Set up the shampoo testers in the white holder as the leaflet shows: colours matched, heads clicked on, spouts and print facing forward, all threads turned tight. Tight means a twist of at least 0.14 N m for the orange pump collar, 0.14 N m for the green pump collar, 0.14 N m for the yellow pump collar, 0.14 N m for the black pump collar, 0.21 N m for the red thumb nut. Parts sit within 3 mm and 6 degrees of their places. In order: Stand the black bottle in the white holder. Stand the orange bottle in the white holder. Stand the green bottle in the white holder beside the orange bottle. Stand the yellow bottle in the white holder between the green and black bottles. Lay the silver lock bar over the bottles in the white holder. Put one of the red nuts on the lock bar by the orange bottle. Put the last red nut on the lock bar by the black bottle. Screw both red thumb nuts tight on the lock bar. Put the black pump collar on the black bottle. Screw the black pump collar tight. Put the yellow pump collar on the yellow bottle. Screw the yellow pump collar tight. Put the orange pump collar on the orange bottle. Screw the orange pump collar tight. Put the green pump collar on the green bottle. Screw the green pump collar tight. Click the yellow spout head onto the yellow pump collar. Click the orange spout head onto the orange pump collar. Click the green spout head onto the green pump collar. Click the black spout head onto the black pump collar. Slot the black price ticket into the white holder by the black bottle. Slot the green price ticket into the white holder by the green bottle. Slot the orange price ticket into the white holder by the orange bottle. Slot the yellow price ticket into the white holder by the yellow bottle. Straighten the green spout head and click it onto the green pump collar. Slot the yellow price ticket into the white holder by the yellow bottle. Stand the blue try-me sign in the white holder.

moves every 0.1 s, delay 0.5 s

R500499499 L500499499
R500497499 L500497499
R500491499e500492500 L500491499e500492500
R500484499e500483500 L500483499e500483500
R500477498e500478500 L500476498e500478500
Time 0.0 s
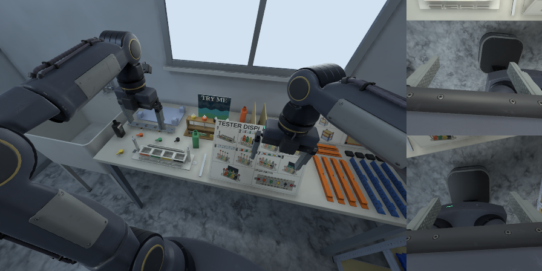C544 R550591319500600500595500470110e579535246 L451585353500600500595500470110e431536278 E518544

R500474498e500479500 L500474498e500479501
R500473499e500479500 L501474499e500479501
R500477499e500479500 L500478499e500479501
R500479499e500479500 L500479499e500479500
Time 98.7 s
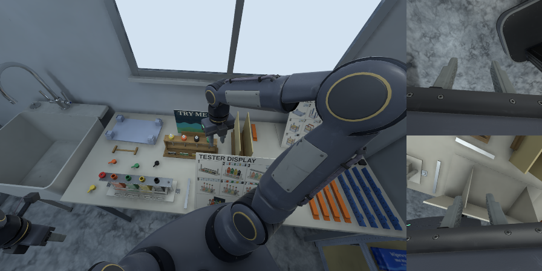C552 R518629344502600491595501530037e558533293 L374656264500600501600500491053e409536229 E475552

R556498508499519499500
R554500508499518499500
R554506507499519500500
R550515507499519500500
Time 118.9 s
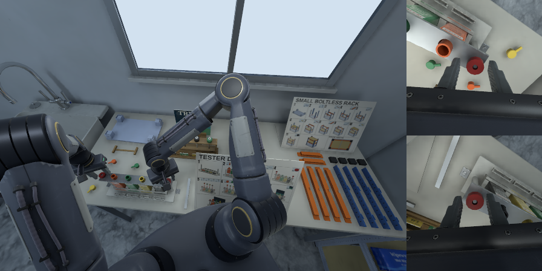C552 R460668318501600500426500433038e522572347 L385668324500600500406500467045e426553288 E475552

hold
hold
hold
R501500500500500500480 L500499499500500500474
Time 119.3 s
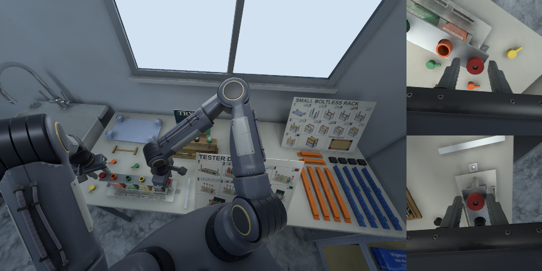C552 R460669318500600500502500400038e524578350 L385668324500600500406500467045e426553288 E475552

R501500499500504500500 L500499499500504500500
R500500499500525500500 L500500499500524500500
R500500499500546500500e497492496 L500500499500545500500
R499500501501558500500 L500500499500556500500
R499500502501561500500 L501500499500559500500
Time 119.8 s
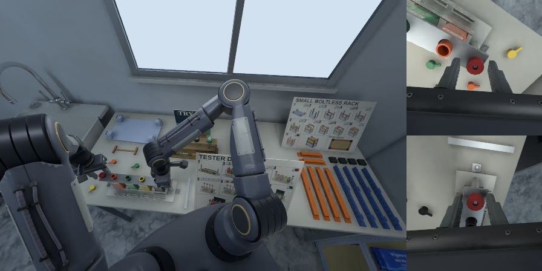C552 R460668318500600500514500401038e524578350 L385668324500600500406500467045e426553288 E475552

R499500502501562500500e496487492 L501500499500560500500
R500500502501560500490 L501500499499558500500
R500500503502561500500 L501500499499559500500
R500500503502562499500e494486490 L501500499500559500500
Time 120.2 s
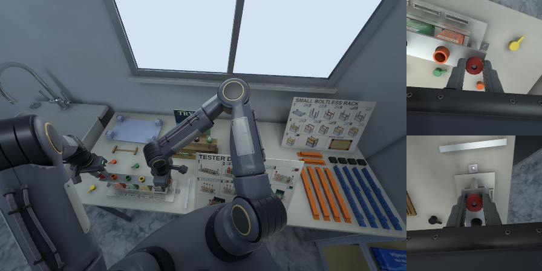C552 R460669317500600499462499408025e523575349 L384669324500600500402499519027e420552285 E475552

R501500503501562499500 L501500499500559499500
R501500503501560499500 L501500499499558500500
R501500503501561499500 L501500499500558500500
R502500503501561499500 L501500499500559500500
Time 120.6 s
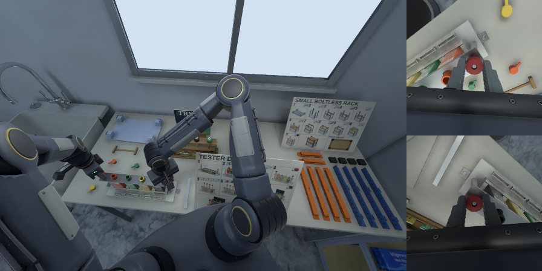C552 R460669317500600499405499470025e521569345 L384668324499600500450500587027e413551280 E475552

R502500503501561499500e492487488 L501500500499558500500
R502500503501562499500 L501500500499559500500
R503500502500561499500 L501500500500559500500
R503500502500560499500 L501500500500559500500
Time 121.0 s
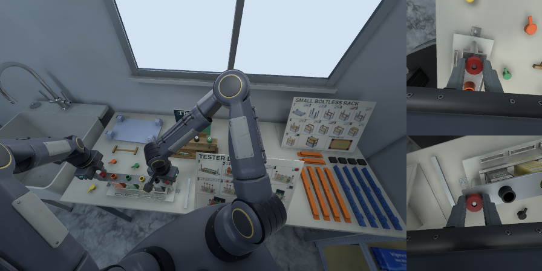C552 R460669317499600499411500545025e518563340 L385668324500600500523500597027e405552275 E475552

R503500502500561499500 L501500500500559500500
R503500501500561499500e491490485 L501500500500558500500
R503500501500561499500 L501500500500558500500
R503500500500560499500 L501500500500558500500
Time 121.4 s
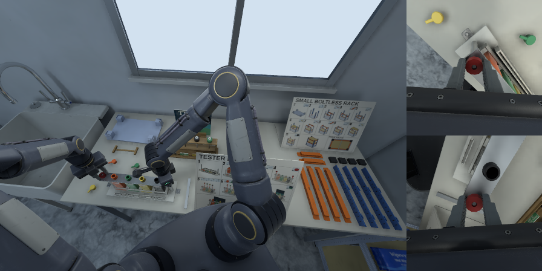C552 R460669317499600500477500597025e515557334 L385669324500600500588500548027e399554271 E475552

R502500500500559499500 L501500500500557500500
R502500500500561499500 L501500500500559500500e483511491
R502500500500560500500 L501500500500558500500
R501500500500560500500e490493483 L501500500500558500500
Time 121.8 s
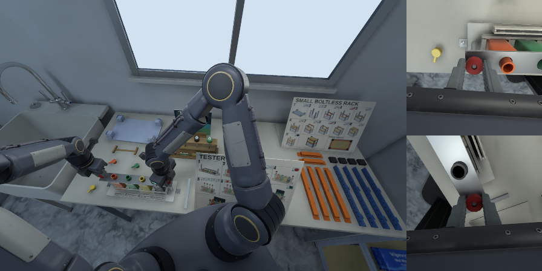C552 R460669318499600500560501580025e512552327 L385668324500600500593500464027e393557267 E475552

R501500500500560500500 L501500500500558500500
R501500500500560500500 L501500500500558500500
R500500500500561500500 L501500500500560500500
R500500500500560500500 L501500499500560500500
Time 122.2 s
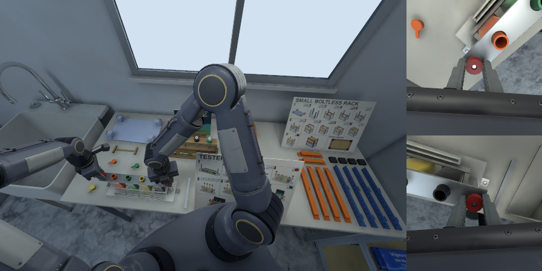C552 R460669318500600500600500506025e507547319 L384669324500600500535500407027e387561263 E475552

R500500500500559500500 L501500499500558500500
R500500500500557500500e481497470 L501500499499555500500
R499500501500536500500 L501500499499535500500
R499500501501514500500 L501500499500514500500
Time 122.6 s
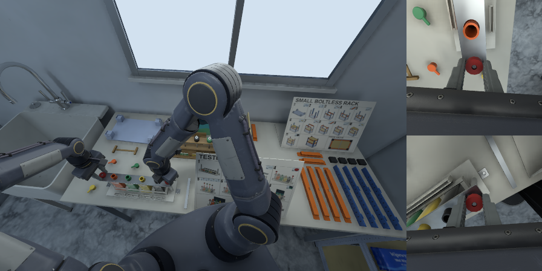C552 R460669318500600500560500420025e502544311 L384668324500600500444500417027e382565260 E475552

hold
hold
R501500500500500500500
hold
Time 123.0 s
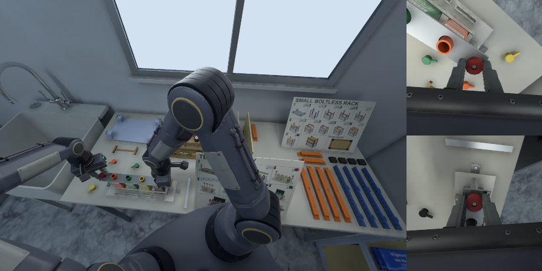C552 R460669318500600499494499400025e497543301 L384668324500600500404500471027e378568258 E475552

hold
hold
R501499499500500500500
hold
hold
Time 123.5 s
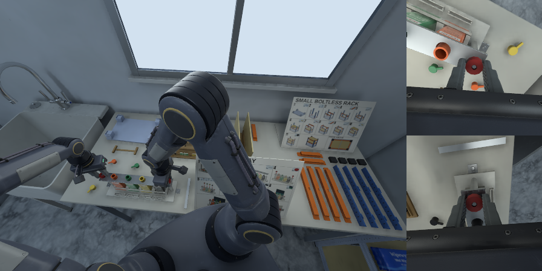C552 R461669317500600499488499401025e496543300 L384668324500600500403500476027e378568258 E475552

hold
R501499500500499500513 L501500499500500500511
hold
R501499500500500500500
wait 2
R501500499
L501499500
R501500499501484501500 L501499500500485500500
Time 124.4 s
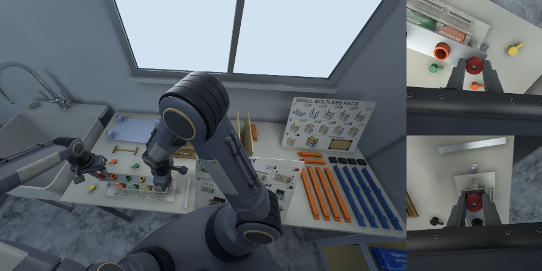C552 R461669317500600499488499401025e496543300 L385668324500600500403500476027e378568258 E475552

R501499500501460501500 L501499500500461500500
R501499501500445500500 L502498500500445500500
R501499501500440500500 L502498500500439500500
R501499500500440500500e513505525 L501498500500438500500
R501499499500440500500 L501499500500438500500
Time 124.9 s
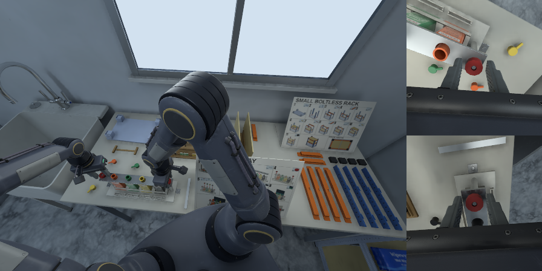C552 R460669317500600499490500400038e497543300 L384669324500600500403500474038e379568258 E475552

R501500500500440500500 L501499499500438500500
R501500500500440500500 L501499499500438500500
R501500499500440500500 L501499499500439500500
R501499499499440500500 L501499500500439500500
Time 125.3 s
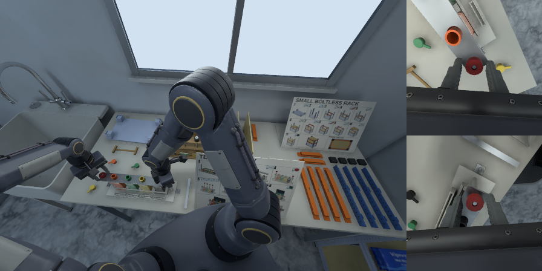C552 R460669318500600500563500422038e502544309 L385669324500600500449500414038e383563261 E475552

R502500499499441500500 L501499500500439500500
R501500500500441500500e512512522 L501499499499439500500e512494509
R501500499500440500500 L501499499499438500500
R501499499500441500500 L501499499500439500500
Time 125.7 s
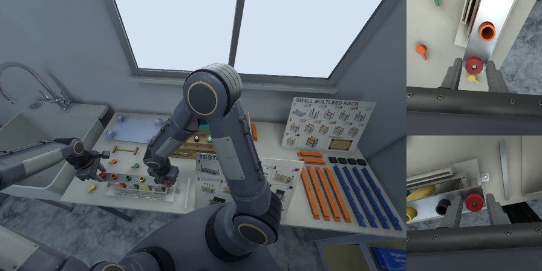C552 R460669318500600500600500499038e506547317 L384669324500600500537500407038e389559264 E475552

R501499499500440500500 L501499499500439500500
R501500499500440500500 L501499499500439500500
R501500500500441500500 L501499500500439500500
R501500500500440500500 L502499500500439500500
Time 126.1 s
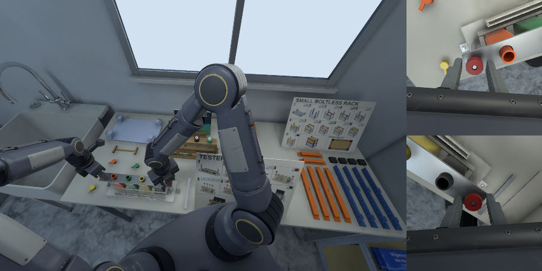C552 R460669318500600500566500576038e511551326 L384669324500600500595500469038e394556268 E475552

R501499499500440500500e509516517 L501499499500439500500
R501500499500441500500 L501499499500439500500
R501500499500441500500 L501499499500440500500
R500500499500441500500 L501500500500440500500
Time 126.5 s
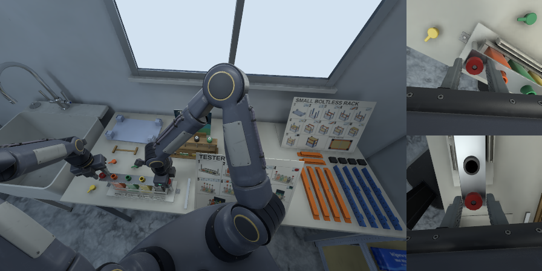C552 R460669318500600500484500599038e515556333 L384669324500600500584500555038e401553272 E475552

R501499499500440500500 L501500499500438500500
R501499500500440500500e508517514 L501499500500439500500e517500512
R501500499499441500500 L501499499500440500500
R500500499499439500500 L500499499500438500500
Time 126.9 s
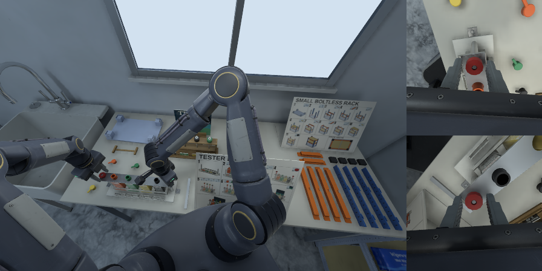C552 R460669318500600500410500543038e518562339 L384668324500600500500500600038e408552276 E475552

R500500499500439501500 L500499499500438500500
R501499499500439501500 L501499499500438500500
R501499499500440500500e505516510 L501499499500438500500
R501499500500440500500 L501500499499439500500
